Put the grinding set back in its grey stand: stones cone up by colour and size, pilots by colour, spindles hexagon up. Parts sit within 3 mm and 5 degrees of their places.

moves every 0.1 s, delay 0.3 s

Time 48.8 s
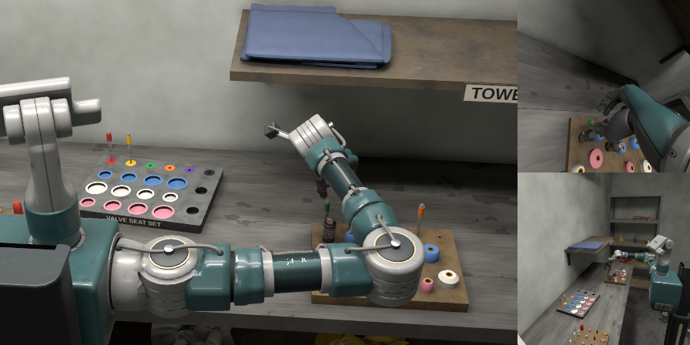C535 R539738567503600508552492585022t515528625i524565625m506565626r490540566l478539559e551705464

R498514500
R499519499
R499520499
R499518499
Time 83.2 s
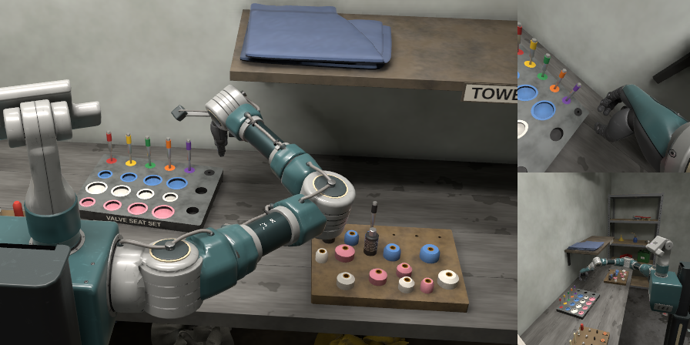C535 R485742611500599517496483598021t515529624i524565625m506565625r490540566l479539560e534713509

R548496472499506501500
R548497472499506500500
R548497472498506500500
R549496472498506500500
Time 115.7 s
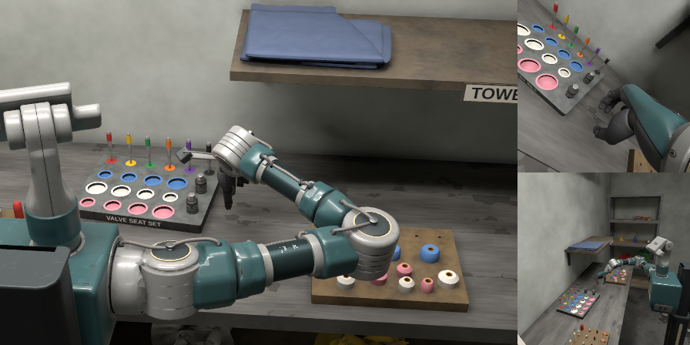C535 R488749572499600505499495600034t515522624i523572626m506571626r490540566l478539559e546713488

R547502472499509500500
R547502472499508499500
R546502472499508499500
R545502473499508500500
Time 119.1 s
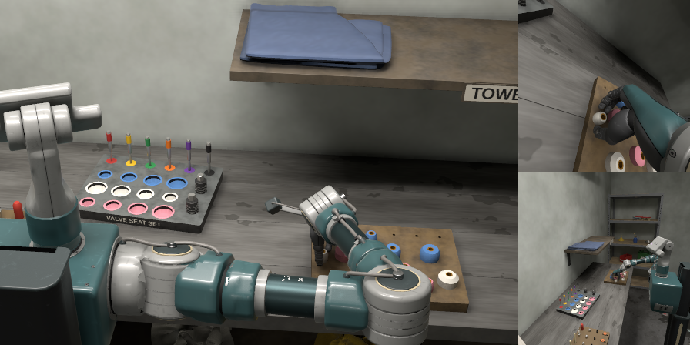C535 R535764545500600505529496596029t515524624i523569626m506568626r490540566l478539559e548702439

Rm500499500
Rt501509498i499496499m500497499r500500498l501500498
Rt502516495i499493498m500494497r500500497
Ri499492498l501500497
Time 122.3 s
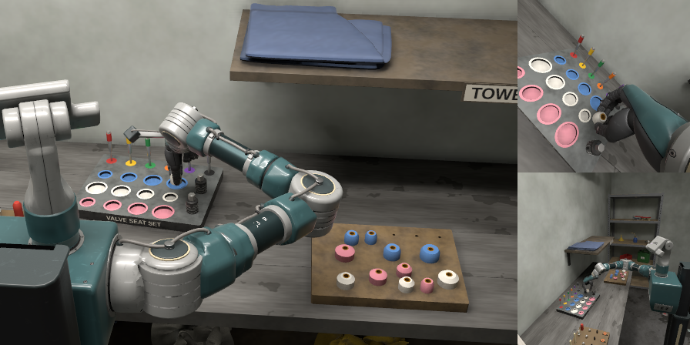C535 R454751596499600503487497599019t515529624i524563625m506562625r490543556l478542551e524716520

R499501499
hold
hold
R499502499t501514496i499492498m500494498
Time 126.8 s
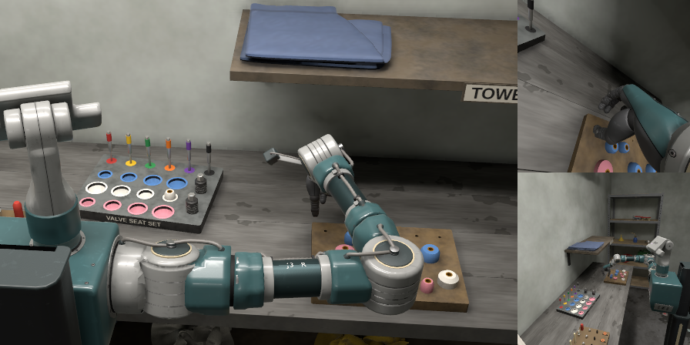C535 R539751568500600505526495596033t515523624i524570625m507571625r490541566l478539560e551708461

R539502486500505499500
R527502490500504500500
R513501495
hold
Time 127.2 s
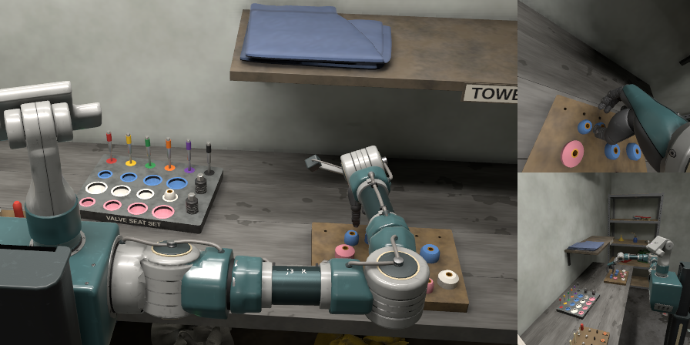C535 R559752561501600505535495593033t515523624i524570625m507571625r490541566l478539560e551706453

R499499499
hold
R499500499
R499506499
R499513499
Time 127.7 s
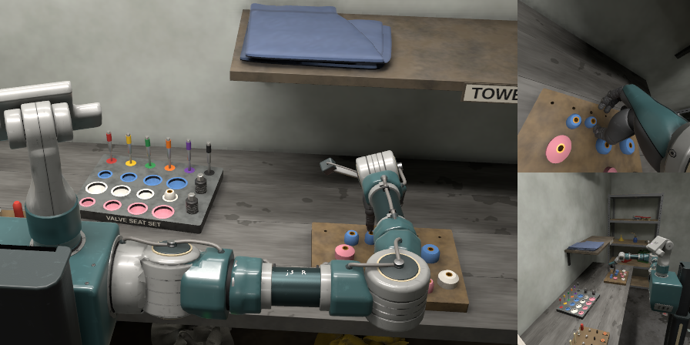C535 R563753560500600505537495593033t515523624i524570625m507571625r490541566l478539560e551706452

R499517499
R498518499
R498516499
R498513499
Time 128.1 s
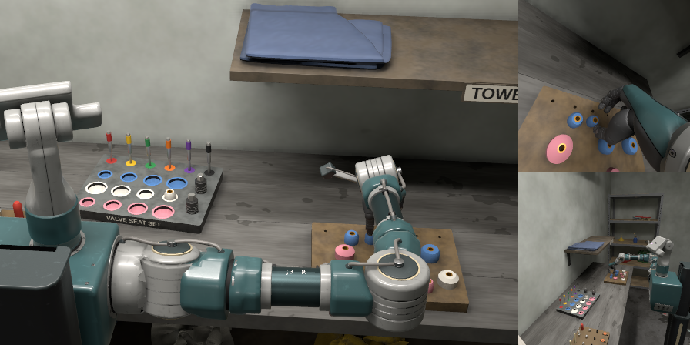C535 R563756560500600505537495593033t515523624i524570625m507571625r490541566l478539560e551706452

R499508499
hold
hold
hold
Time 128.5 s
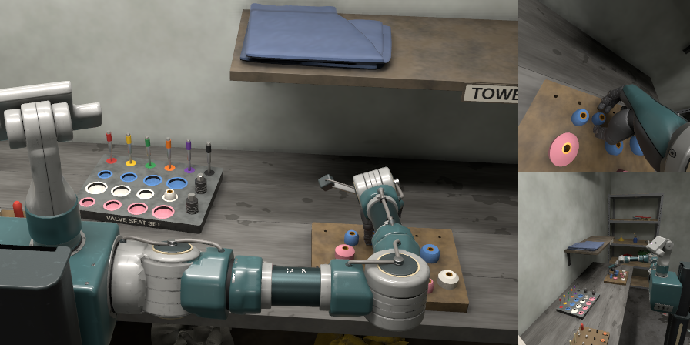C535 R563763560500600505537496593033t515523624i524570625m507571625r490541566l478539560e551706453

hold
hold
R499498499
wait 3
Rt500504500i500495500m500495500
hold
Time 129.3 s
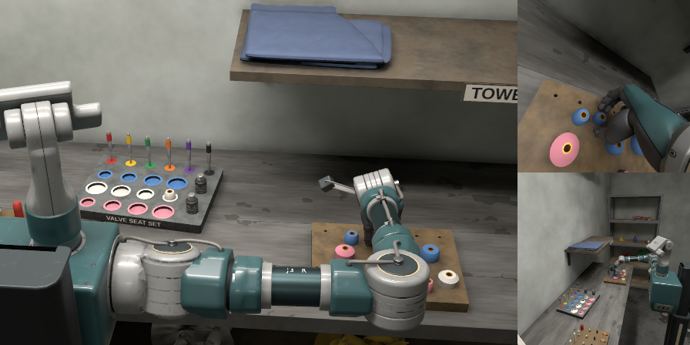C535 R563763560500600505537495593033t515523624i524570625m507571625r490541566l478539560e551706453

Rt500504500i500494500m500495500
Rt500504500i500495500m500495500
Rt500504500
Rt499500500i500499500m500499500
Rt500506498i499496498m499498498r500500499l501500499
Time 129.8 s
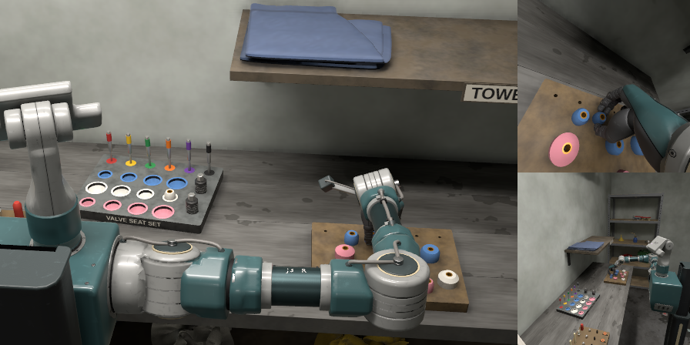C535 R563763560500600505537495593023t515527624i524564626m507565625r490541566l478539560e551706453

Rt501513496i499493497m499495497r500500497l501500497
Rt502517495i498492497m499493497
Rr500500497l501500497
Rm500493498r500500497l501500497
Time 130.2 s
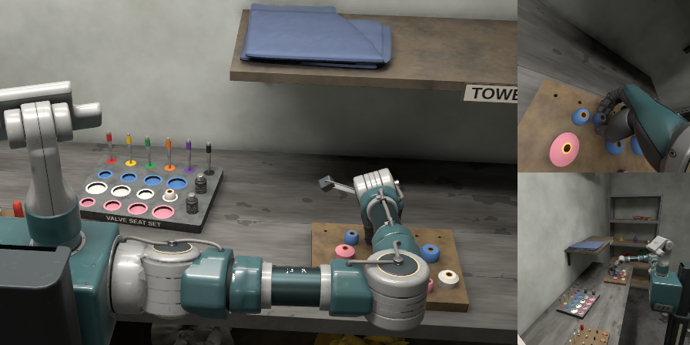C535 R563763560500600505537495593020t515528624i524563625m506563625r490541566l479539559e551706453

Ri499492498
Rr500500497l500500498
Rl500500498
Rr500501497l500500498
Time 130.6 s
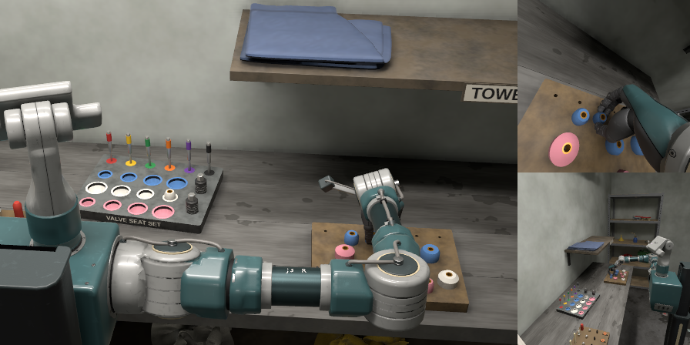C535 R563763560500600505537495593019t515529624i523563625m506563625r490540562l479539555e551706453

R498492500
R496481500r500501498l500501498
R488471503500498500500
R474469507500496500500
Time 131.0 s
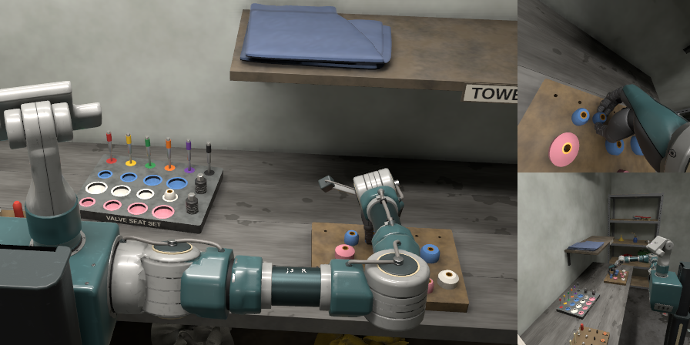C535 R563762560500600505537496593019t515529624i524563625m506563625r490541558l479539553e551706453

R460474513500493499500r500501499l500501499
R450485517500492499500
R446495519500491500500
R444500519500491500500r499501499l500501500
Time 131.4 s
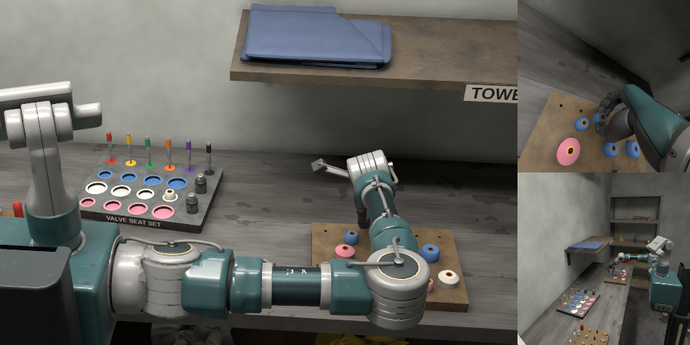C535 R554751563501600505532495595019t515529624i524563625m506563625r490541557l478541551e551706455

R443500519500491500500e499506530
R443500519500491500500e498505532
R443499519500491500500e495505534
R444500519500491500500e493508536
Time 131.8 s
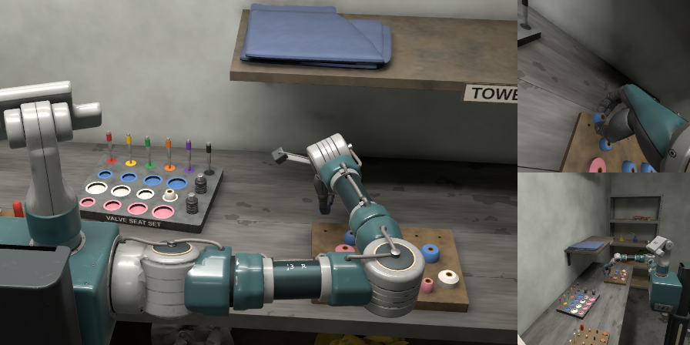C535 R532750571501600504520496598019t515529624i524563625m506563625r490543556l478542551e551709466

R443500519500491501500e491508537
R443501518500491501500e489505538
R444500518501491500500
R444500519501491500500
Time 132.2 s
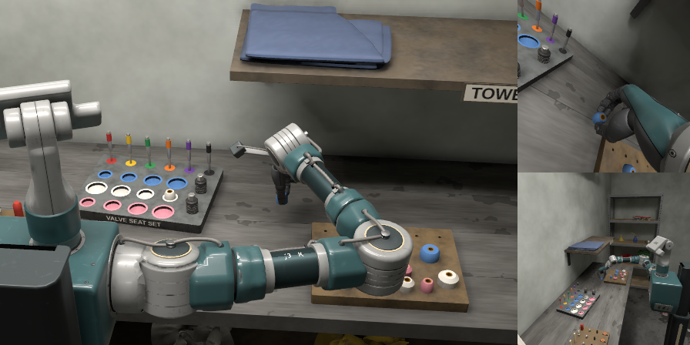C535 R509750580500600504507496600019t515529624i524563625m506563625r490543556l478542551e548712481

R443500519500491500500
R443500519500491500500
R444499519500491500500
R444500518501491500500
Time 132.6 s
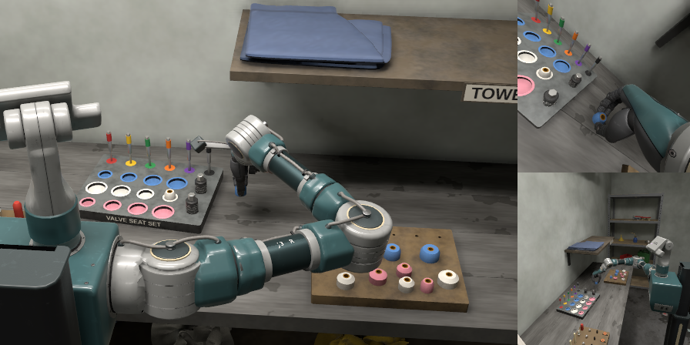C535 R489750587499600504496496600019t515529624i524563625m506563625r490543556l478542551e543714493

R444500518501491500500e469501538
R444500518500491500500
R444499519500491500500
R443501519500491500500
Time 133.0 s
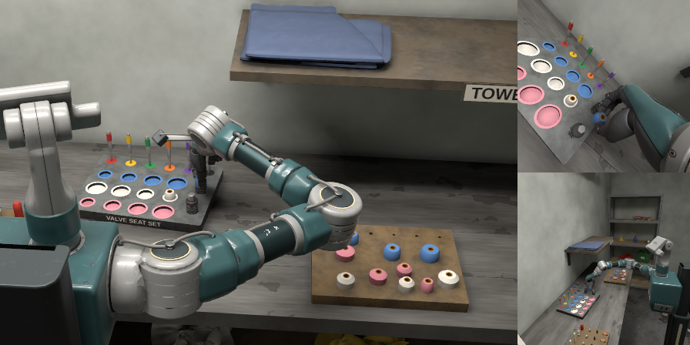C535 R464751596499600504482496598019t515529624i524563625m506563625r490543556l478542551e530716515

R443500519501491500500
R443500518501491500500e457500528
R444500518501491500500e456499525
R445501518500491500500e453499523
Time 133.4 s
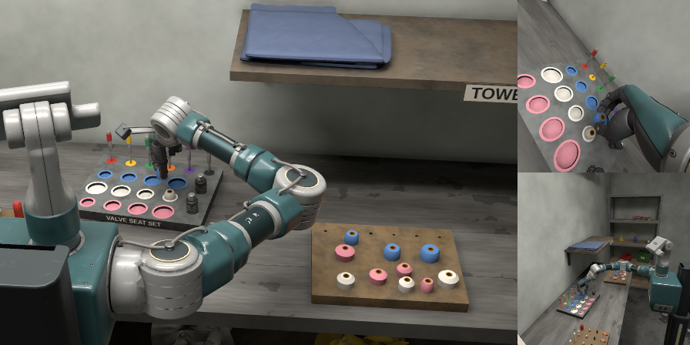C535 R441751605499600504469496595019t515529624i524563625m506563625r490543556l478542551e514717529

R448505519500492500500e452500520
R454510522500493501500
R466515521501494500500
R483519518
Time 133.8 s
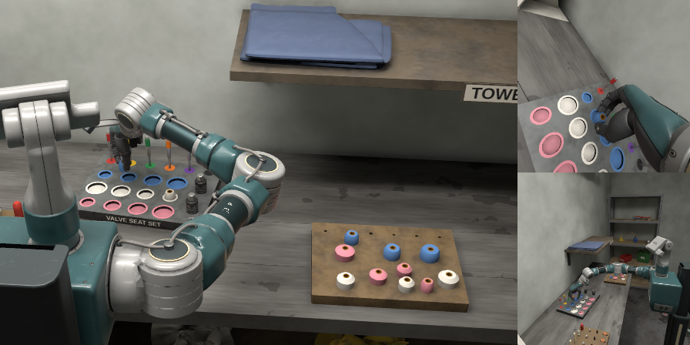C535 R419752613499600503457497590019t515529624i524563625m506563625r490543556l478542551e495716539

R495516512501499500500
R500508505
hold
hold
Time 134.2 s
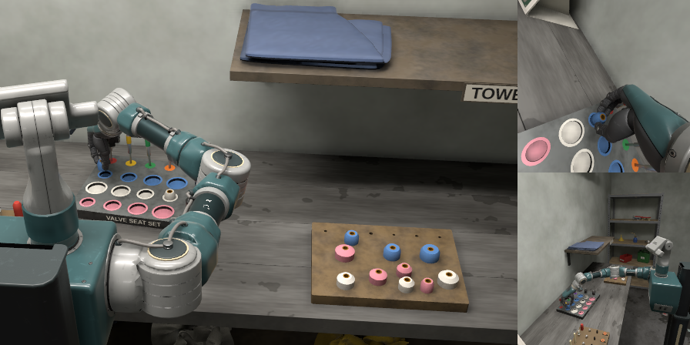C535 R410758621499600504452496588019t515529624i524563625m506563625r490543556l478542551e483719542

hold
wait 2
R499500499
hold
R499500499
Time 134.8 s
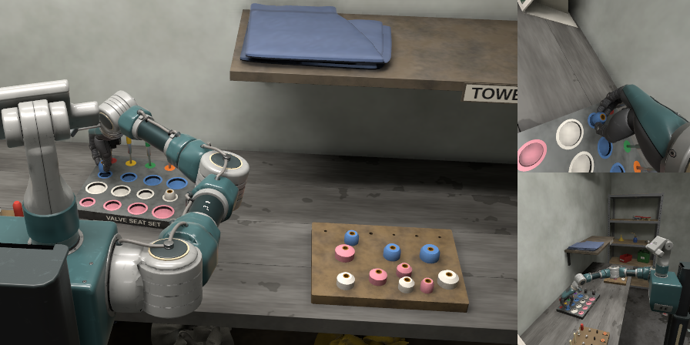C535 R410759621499600504453496588019t515529624i524563625m506563625r490543556l478542551e483719542

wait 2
R499502499
R500505499
R500507498
R499506499
R499506499t500515496
R499505499
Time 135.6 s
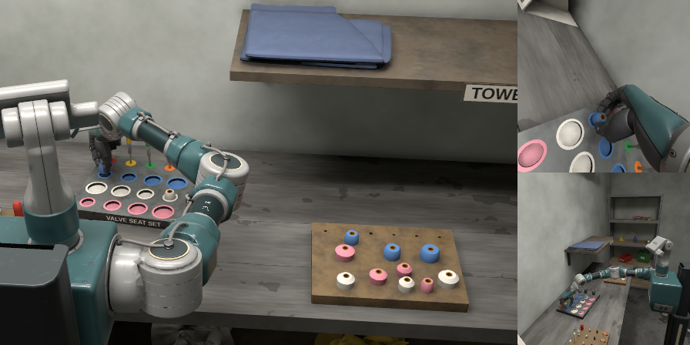C535 R410760622499600504453496588019t515529624i524563625m506563625r490543556l478542551e483720541

hold
R499501499
hold
hold
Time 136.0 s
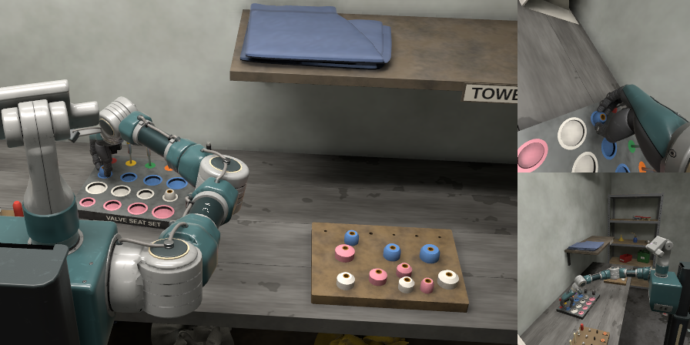C535 R410763621499600504453496588019t514529624i524562625m506563625r490543556l478542551e483721541

Rt502511497i499494498m500495498
R499500498t501504499i500498499m500498499
Rt500499500i500501500m500501500
Ri500501500m500501500
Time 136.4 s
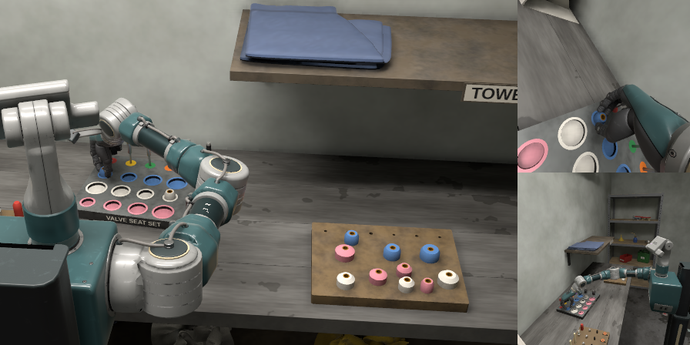C535 R410763622499600504453496588019t514529624i524562625m506563625r490543556l478542551e483721541

Rt500498500i500502500m500502500
Rt500498500i500502500m500502500
Rt500495500i500505500m500505500r500499501l500499501
R499498499t500496500i500505500m500505500r500499502
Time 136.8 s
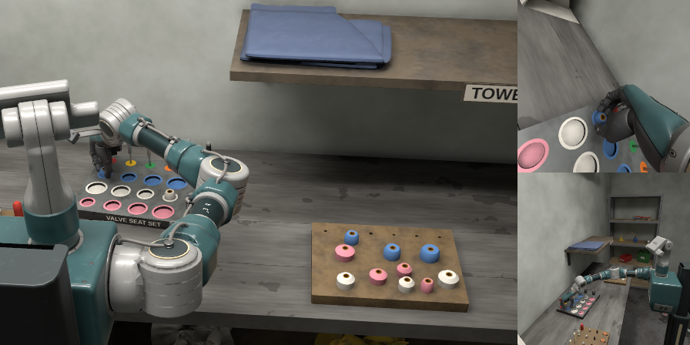C535 R410763621499600504453496588022t514527624i524564625m506564625r490543556l478542551e483722541

R499497499t501498500r500498506l501498505
R499495499r500499504l501499503
R500487499l501499506
R503477497r501498503
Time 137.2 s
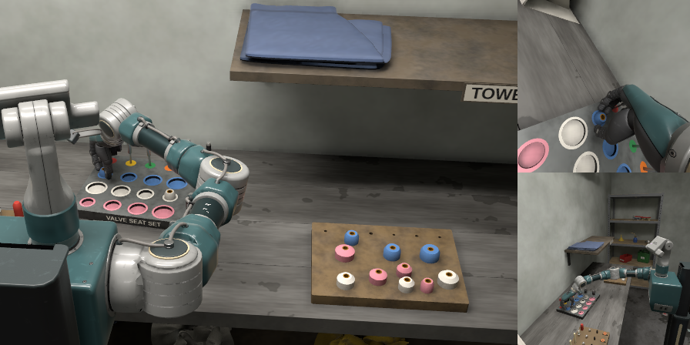C535 R410763621499600504453496588030t514524624i524568625m506569625r490542557l478541551e483721541

R512468492500501500500l501499504
R523466486500503500500r500499503l500500502e527482495
R536474480500504500500l500500501
R545486475500505500500
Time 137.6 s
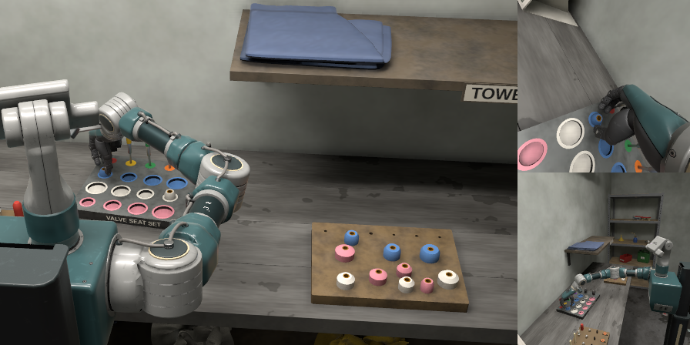C535 R411757621499600504453496588032t515523624i524570625m506570625r490540562l478539558e486718541

R550496472500506500500r500501501
R550500471500506500500r500501501
R550501471499506500500r500501501
R550501471499506500500e545499469
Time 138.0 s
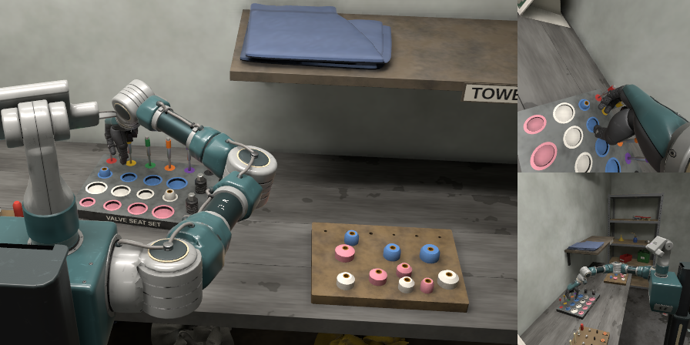C535 R424748614499600505457495590032t515523624i524570625m506570625r490539564l478539559e499715537

R550501471499506500500
R550501471500505499500
R550501471500505499500
R550501471500506500500
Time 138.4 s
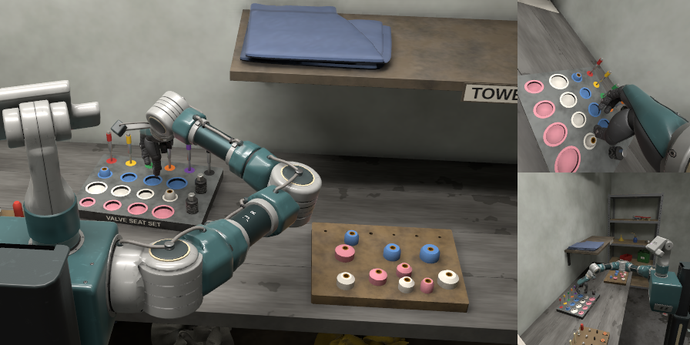C535 R445748602499600505465495594032t515523624i524570625m506570625r490540566l478539559e518716525

R550501471499506500500
R550501471499506500500
R550500472500505499500e527492451
R550500472500505500500
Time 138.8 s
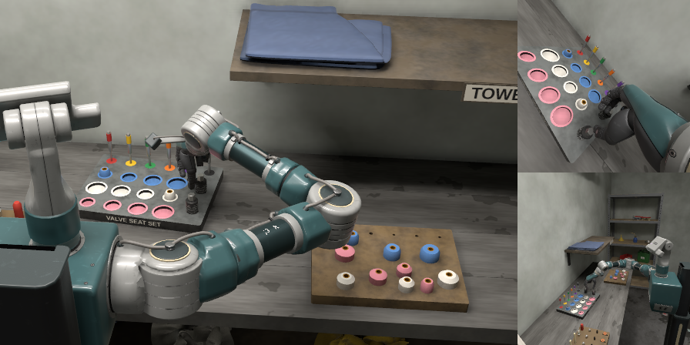C535 R466749590499600505473495596032t515523624i524570625m506570625r490540566l478539559e534716509

R550500472499506500500
R550502471499506500500
R550501471500506499500
R550501471500506500500
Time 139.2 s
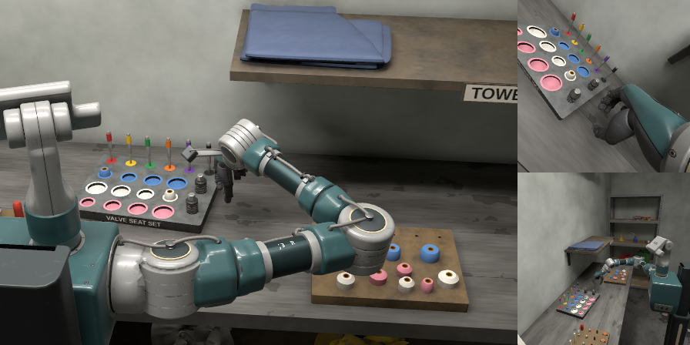C535 R489750577499600505482495598032t515523624i524570625m506570625r490540566l478539559e547713484

R549500471500506500500
R550501471500505500500
R550500472500505500500
R550500472499506500500
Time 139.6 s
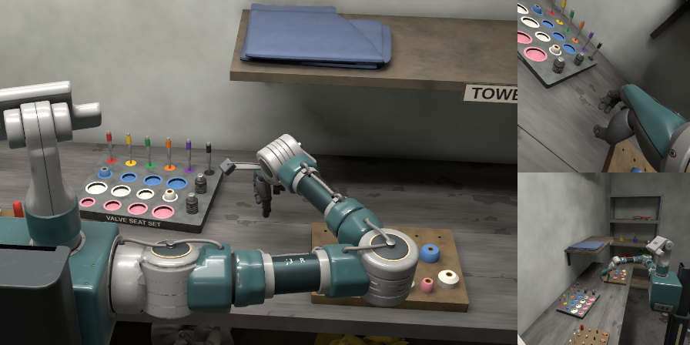C535 R507750567499600505489495599032t515523624i524570625m506570625r490540566l478539559e550710467

R549501471499506500500
R550501471500506499500e493491463
R550501471500506499500e493496468
R550500471500506500500e492496470
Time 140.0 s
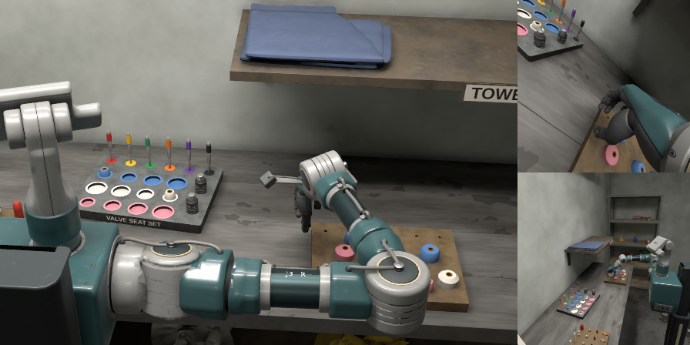C535 R528751555499600505497495600032t515523624i524570625m506570625r490540566l478539559e550705448

R549500472500505500500
R550501471499505500500
R549500472500506500500
R549501472500506500500
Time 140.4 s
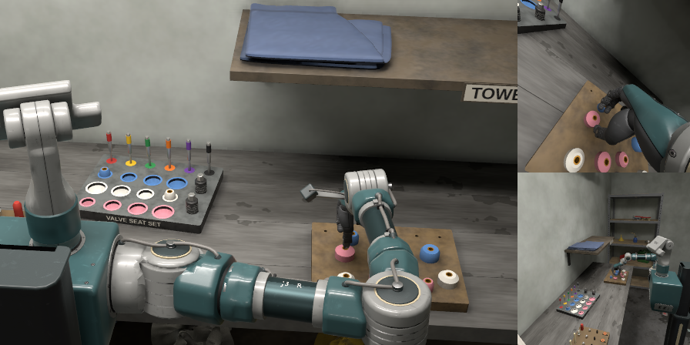C535 R552752542500600506507495600032t515523624i524570625m506570625r490540566l478539559e546701432

R548501473500506500500
R545501474500505500500e498504494
R536501479500504500500e499507496
R525501486500503499500
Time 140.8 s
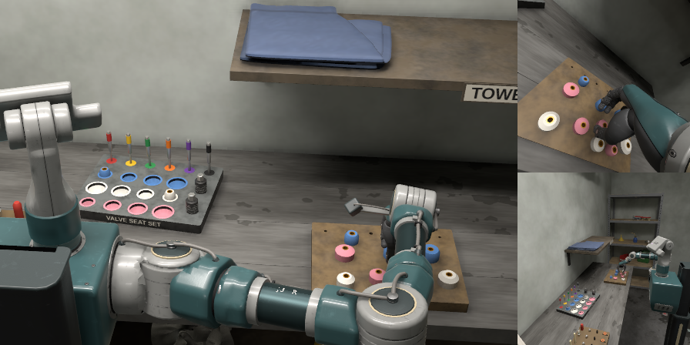C535 R573752530500600506515494599032t515523624i524570625m506570625r490540566l478539559e544700426

R512501493
hold
hold
R499499500
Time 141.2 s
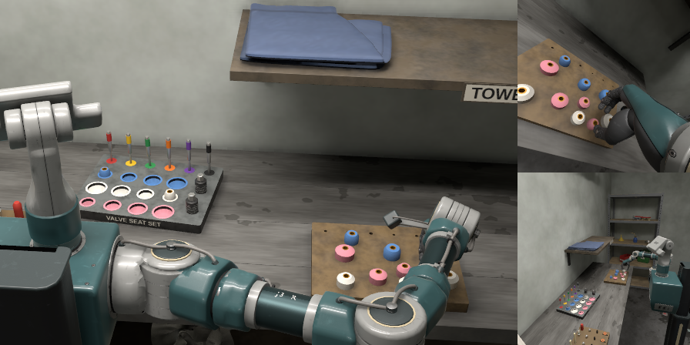C535 R586753523500600506520494598032t515523624i524570625m506570625r490540566l478539559e543702424

R499500500
R499506500
R498514501
R498518501
R498518500
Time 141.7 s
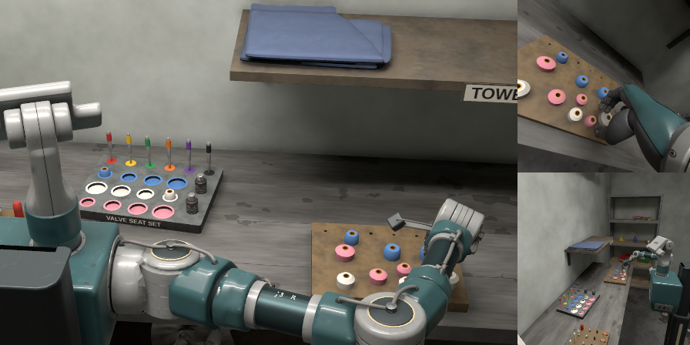C535 R587753522501600506520494598032t515523624i524570625m506570625r490540566l478539559e543701424

R499516500
R499513500500500500500
R499508500
hold
